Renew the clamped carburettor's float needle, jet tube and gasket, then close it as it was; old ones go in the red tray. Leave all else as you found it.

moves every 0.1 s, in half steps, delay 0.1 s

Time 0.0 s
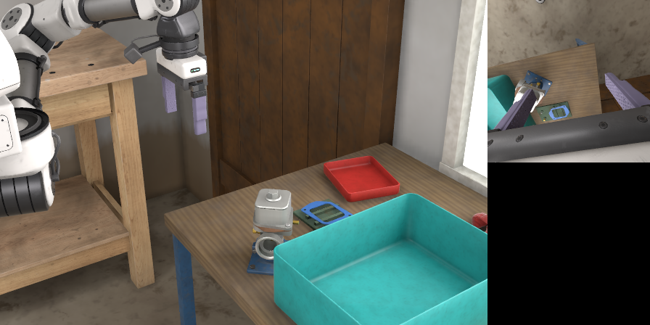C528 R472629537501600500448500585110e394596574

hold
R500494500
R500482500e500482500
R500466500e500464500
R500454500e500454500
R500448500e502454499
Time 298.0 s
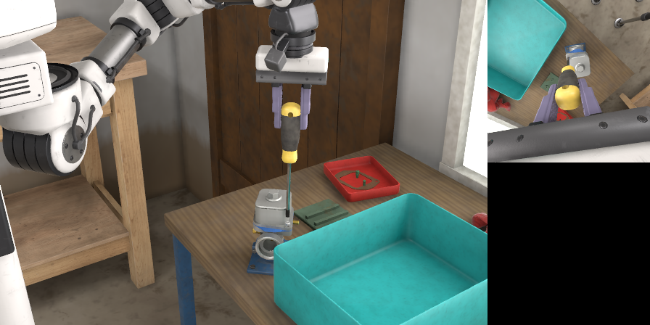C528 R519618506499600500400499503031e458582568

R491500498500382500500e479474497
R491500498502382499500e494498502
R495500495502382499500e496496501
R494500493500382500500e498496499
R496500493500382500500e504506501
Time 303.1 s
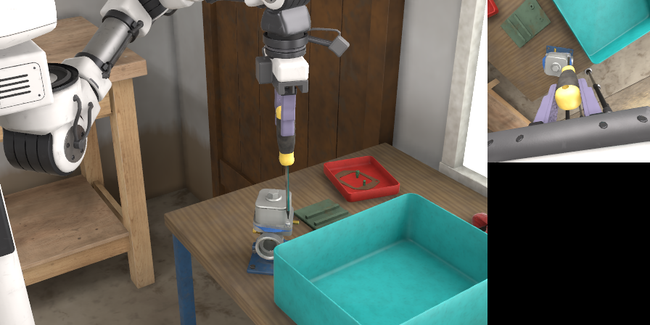C528 R516619503500600499528499404031e454577567

R505500495500388500500e505498497
R503500495502420499500e508506500
R501500498502454499500e513518503
R501500498500480500500
hold
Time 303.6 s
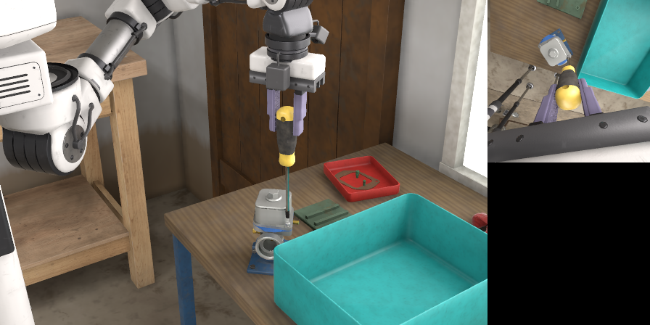C528 R517619502500600500590500457031e457578567

hold
hold
R501506502
R501514502
R500514500
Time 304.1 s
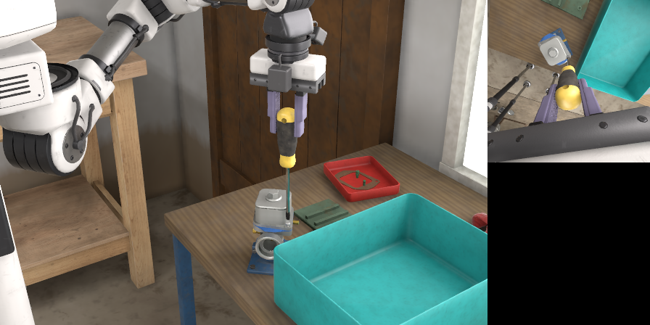C528 R517620502500600499591500460031e457579567

R498508501500508500500
R496504501500544500500
R495504503498586501500
R495504505498606501500
R498504507498608501500e508530508
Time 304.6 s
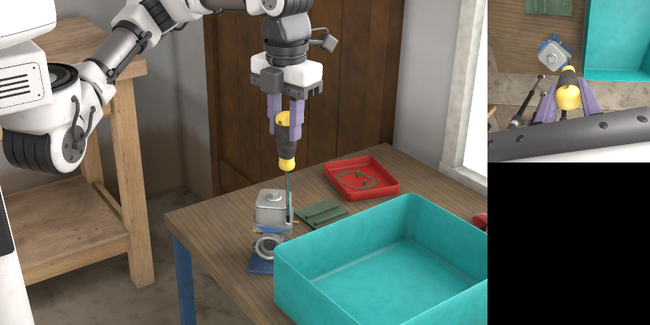C528 R517621503500600500567500425031e459584568

R498504507498608501500e499506502
R500504506498610501500e497504503
R502504506498610501500e496500501
R502504508499610502500e501504502
R503504505498610501500e501504502
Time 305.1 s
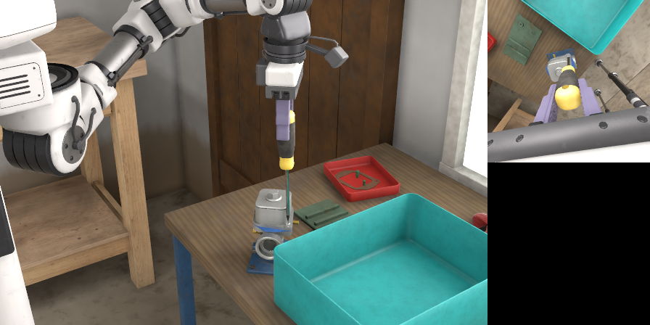C528 R517621504500600499472499404031e459587569

R503504505498610501500e498498501
R505504505498610501500e500502500
R507504502501610502500e501496498
R508504500501610502500e507500496
R508504500500608500500e505498497
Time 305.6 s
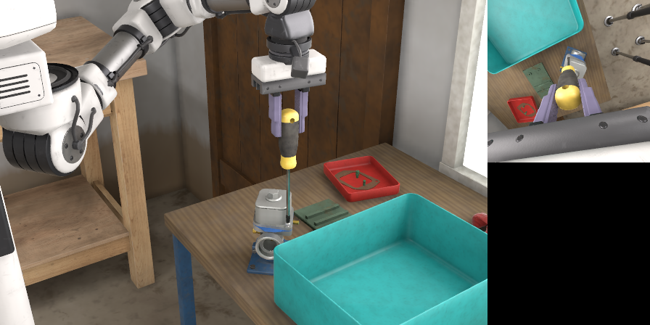C528 R518621505500600500404500473031e459587569

R506504500500608500500e508506498
R506502498500602500500e505498497
R504492499501566502500
R502482499501518502500
R498484501500460500500
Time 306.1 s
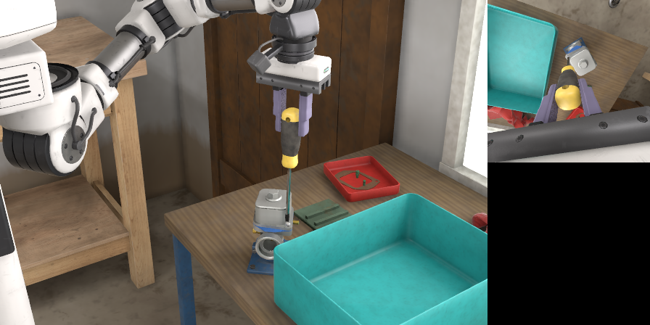C528 R520620505499600500413499549031e461587568

R494494502502416499500
R492498502502400499500e474464496
R492500502500396500500e474466496
R492500502500396500500e484484500
R493500498502396499500e492492500
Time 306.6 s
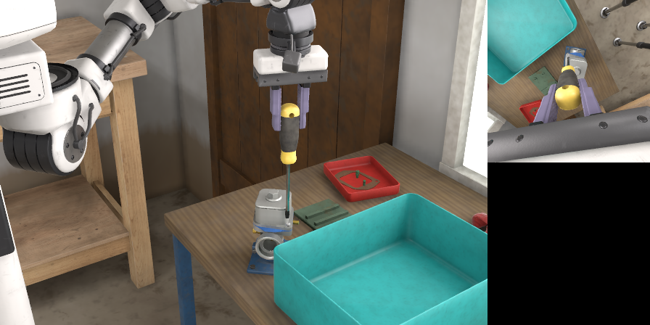C528 R518619506499600500404499471031e456578567

R495500495502396499500e496498501
R495500495500396500500e498500501
R495500495500396500500e500502500
R497500495500396500500e502502499
R498500492502396501500e506502498
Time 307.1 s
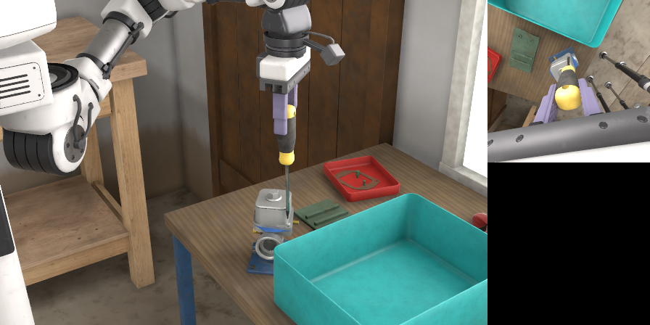C528 R516619505500600499470499405031e454578567

R498500492502396501500e503494495
R500500492502396499500e503498497
R502500493500396500500e508506500
R505500495500396500500e506500498
R505500495502400499500e503494495
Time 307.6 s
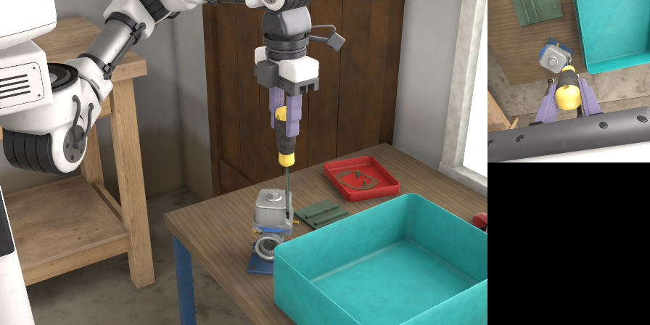C528 R517619503499600499563500422031e456578567

R503500495502428499500e508504498
R501500498500458500500e511516503
R502500499500482500500
R500500500500494500500
hold
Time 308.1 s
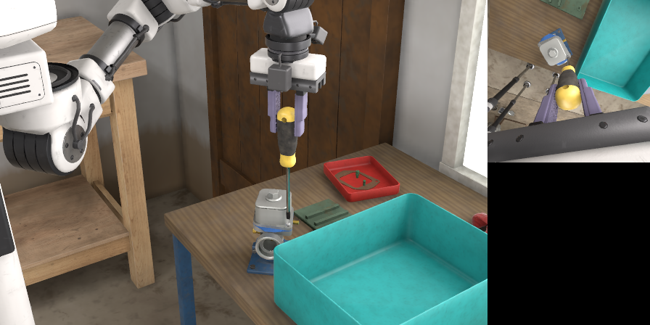C528 R517619502500600499591500459031e457579567

hold
R502498499500478500500
R502496499500460500500e494482493
R502498499500470500500
R500502500
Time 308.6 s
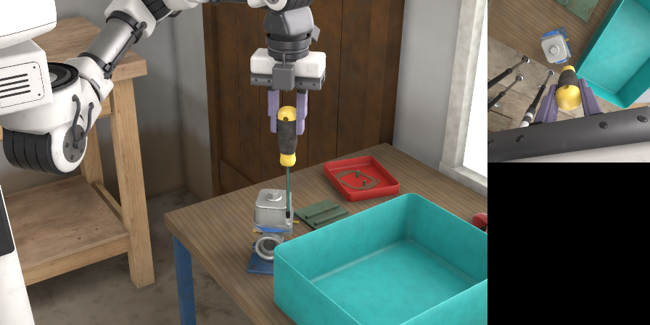C528 R518618502500600499597500477031e456577566

hold
hold
hold
R500506500
R500514500
R500514500
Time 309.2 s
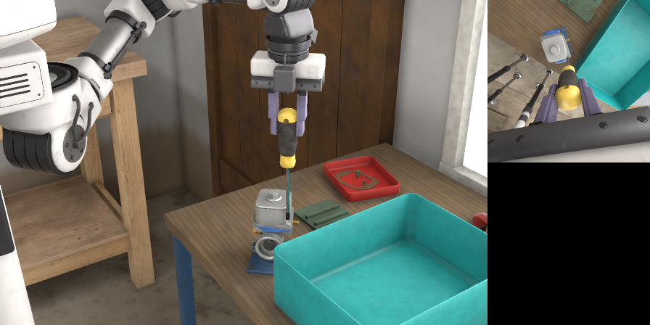C528 R517620502500600499598500478031e456577566

R500508500
hold
hold
R496500501500548500500
R494500502500596500500
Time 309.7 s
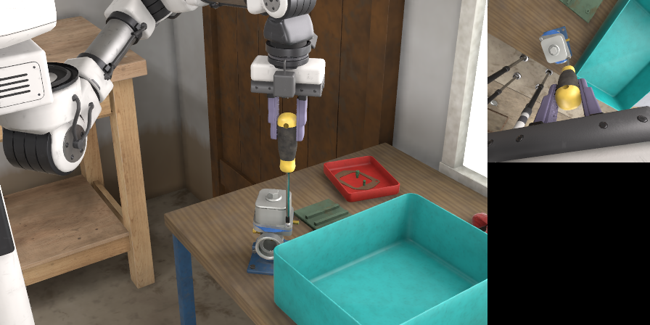C528 R517621502500600499597500474031e456578567

R495500505500614500500e528560511
R496500507498614501500e511536510
R496500507498614501500e502518506
R498500507498616501500e493504506
R500500508498616501500e492494502
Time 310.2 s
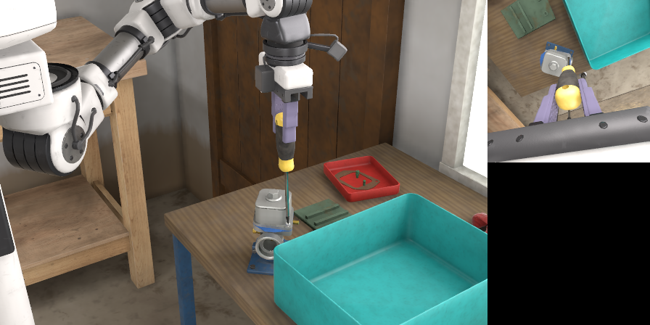C528 R516622503500600500524500403031e460587569

R502500508498614501500e499504502
R504500507498614501500e498500501
R505500505498614501500e496494499
R505500505498616501500e501504502
R507500502498616501500e504502499
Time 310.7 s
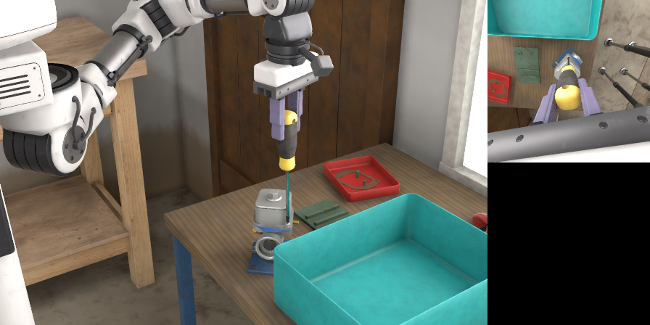C528 R517622505500600500426500433031e459587569

R507500502498614501500e508504498
R508500500498614501500e507500496
R508500498498616501500e507496494
R505498497498608501500e507498494
R503488497500568500500
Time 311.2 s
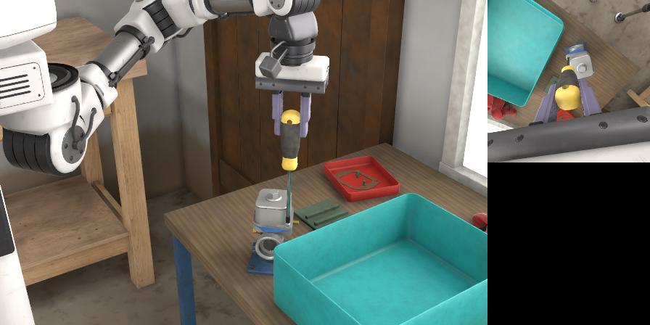C528 R519622505500600500406500533031e460587569

R500478500501516502500
R496484501501460502500
R495494503502418499500
R493500504502398499500e475466498
R492500502500394500500
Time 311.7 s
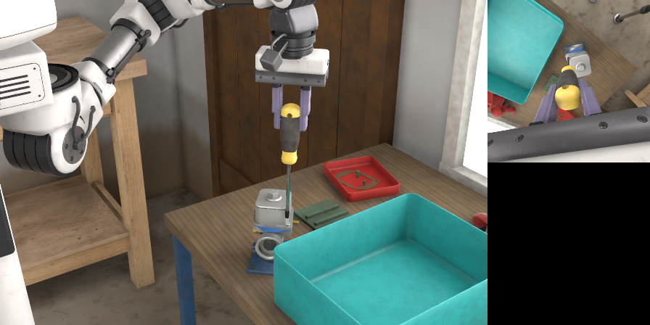C528 R519619506499600500401499512031e458582568

R494500500500396500500e481478499
R493500498502396499500e492492500
R493500498502396499500e499504502
R495500495500396500500e501504502
R495500495500396500500e498496499
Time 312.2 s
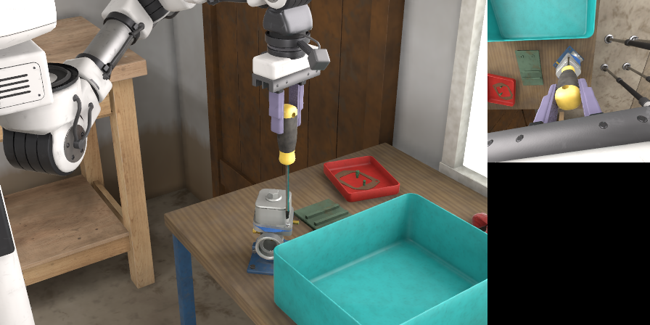C528 R517619505499600500435499424031e455578567

R496500493502394501500e500498500
R498500492502394501500e506506500
R500500492502396499500e503498497
R500500494502396499500e503498497
R500498494500394500500e501496498
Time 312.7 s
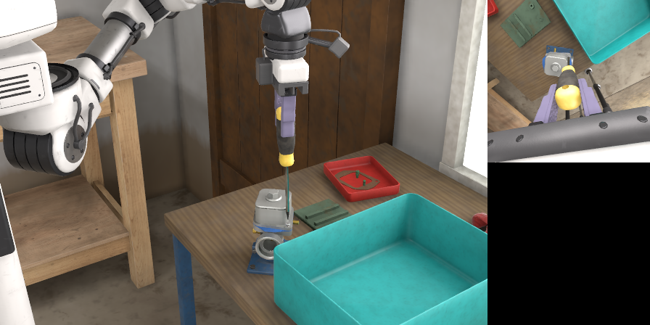C528 R516619503500600500528500404031e455578567

R504500493500394500500e503498497
R505500495502400499500e505496495
R503500495502428499500
R501500498500458500500e504502499
R500500500500482500500
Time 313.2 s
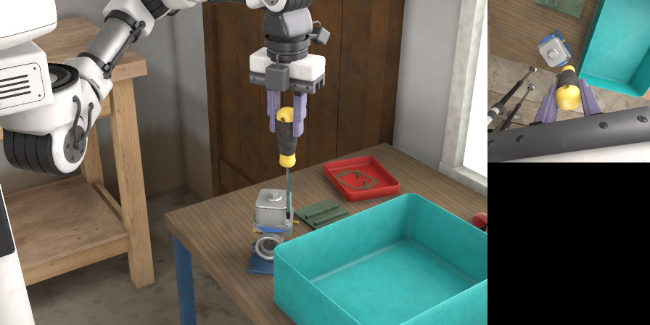C528 R517619502500600500589500455031e456576566

hold
R500500500500500500500
hold
hold
R500506500
R499512498
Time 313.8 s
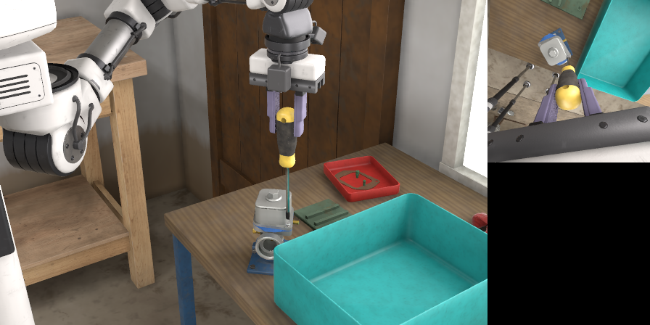C528 R517619502500600499591500459031e456577566

R499512498
R500508500500508500500
R497504503500544500500
R495504505500586500500e520548513
R495504505498606501500
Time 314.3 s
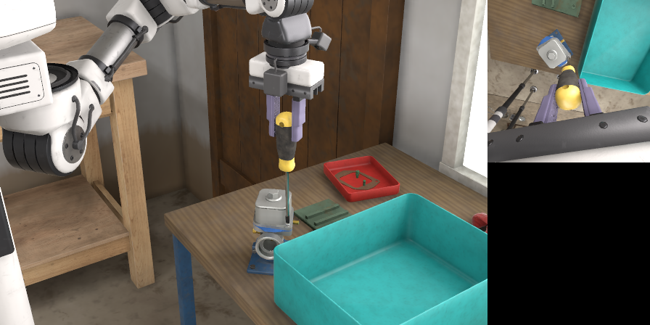C528 R517621502500600500580500440031e457580567

R498502507498608501500e508528508
R498500507498608501500e499510504
R500500506498608501500e497504503
R502500508498608501500e496498501
R504500507498608501500e499504502
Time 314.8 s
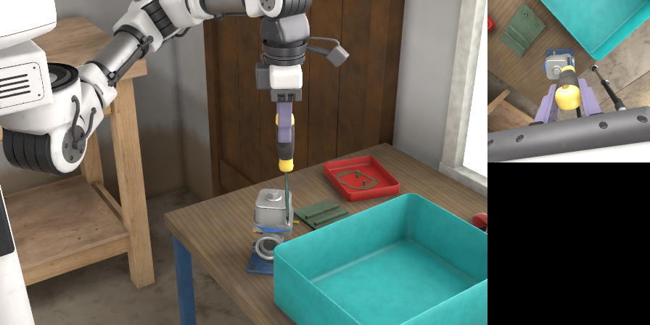C528 R516622504500600500491500400031e459587569

R503500505498608501500e498500501
R505500505498608501500e500500500
R505500503498608501500e500500500
R507500502498608501500e499496498
R506500500498608501500e504502499
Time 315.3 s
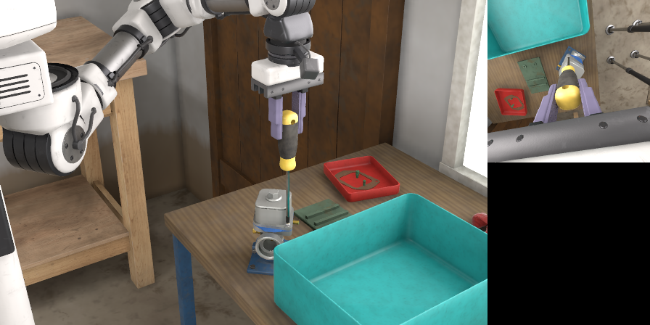C528 R518622505500600500411500455031e459587569

R506500500498608501500e508504498
R508500498498608501500e510506497
R506498498498600501500e503492495
R503488497500562500500e498480492
R500478500500516500500e496478493
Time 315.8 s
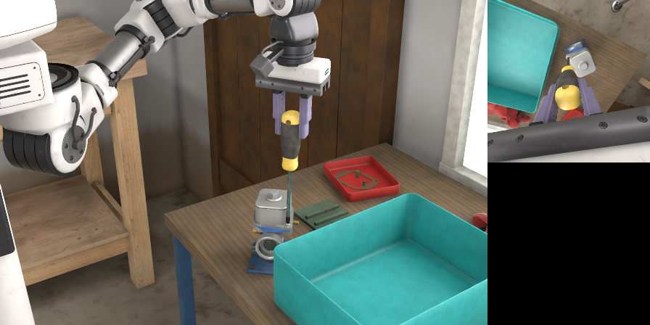C528 R520621505500600500412500547031e460587569

R496482501500460500500
R495494503500416500500e482474496
R492500502502398501500
R494500502502396499500e478466493
R494500500500396500500e485486500
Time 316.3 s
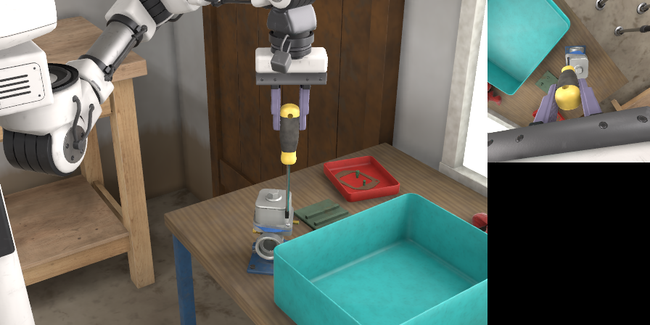C528 R518619505499600500400499491031e456579567

R492500500500396500500e499508504
R493500498500396500500e499504502
R495500495502396499500e500498500
R494500493502396501500e502500499
R496500493500396500500e499494496
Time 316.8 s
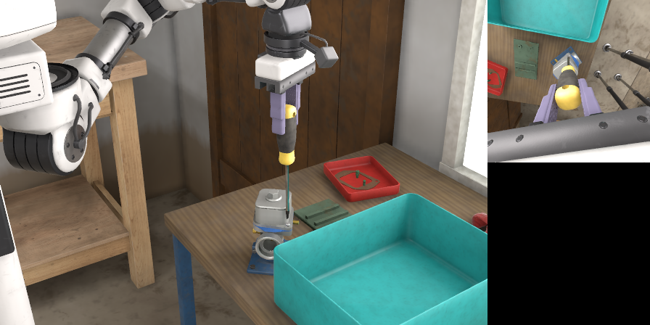C528 R517619505500600500452500412031e454578568

R498500494500396500500e501498498
R498500492500396500500e508508500
R500500492502396499500e505498497
R502500493502396501500e507498496
R504500493501396502500e507498496
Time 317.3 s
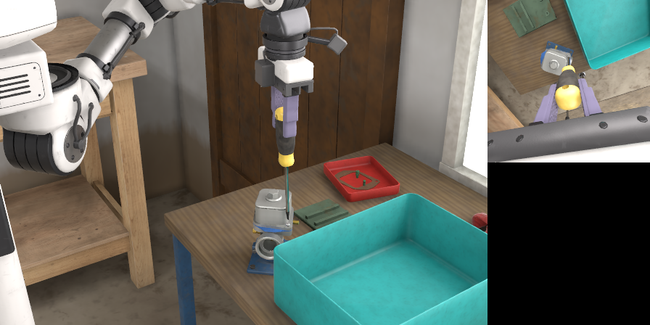C528 R516619503500600500546500411031e455578567

R505500495500400500500e505500497
R503500497502426499500e508508500
R501500498502458499500
R502500499500482500500
hold
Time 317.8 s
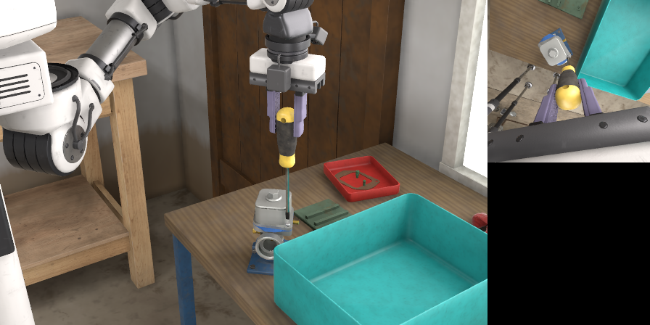C528 R517619502500600500591500459031e457578566

hold
hold
R499506498500500500500
R499512498
R500512500
R501510502500508500500
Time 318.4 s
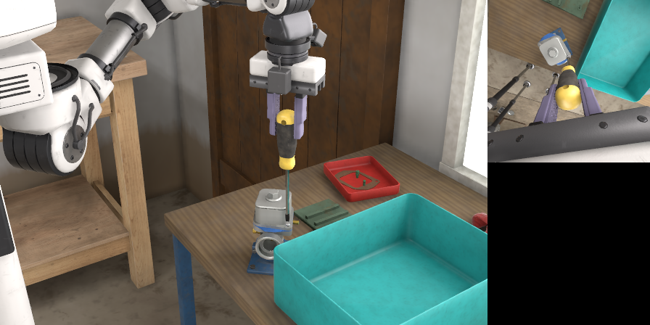C528 R517620502500600499591500460031e457578567

R497504503500544500500
R495500503500586500500e520546511
R495500505498604501500
R498500507498606501500e508528508
R498500507498608501500e499510504
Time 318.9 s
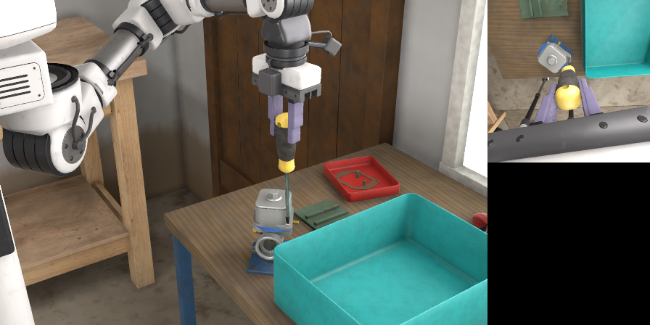C528 R516622503500600500558500419031e460586569

R500500506498608501500e495502503
R502500506498608501500e496498501
R502500506498608501500e499502502
R503500505498608501500e496498501
R505500505498608501500e497502503
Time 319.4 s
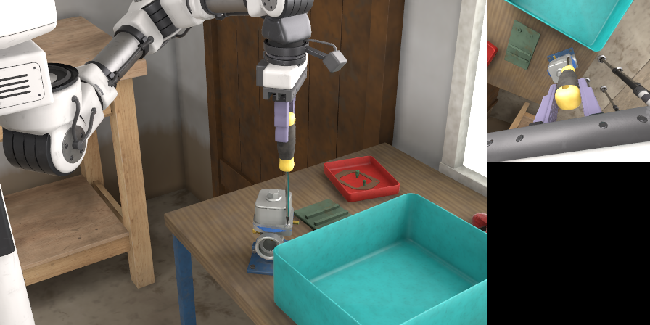C528 R517622504500600500462500408031e459588569

R505500505498608501500e500500500
R507500502498608501500e500496500
R506500500498608501500e504500499
R506500500498608501500e505496495
R508500498498608501500e508506498
